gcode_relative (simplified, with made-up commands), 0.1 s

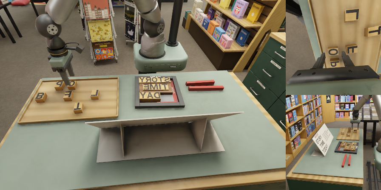R 328 -415 71, 0 0 -100, 100 -4 0, 54. Camera 897 -152 498, -71 8 -70, 10 100 2

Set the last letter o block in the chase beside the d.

G91 G1 X0.2 Y0.2 Z-3.1 A0.0 B0.0 C0.3 S53.9
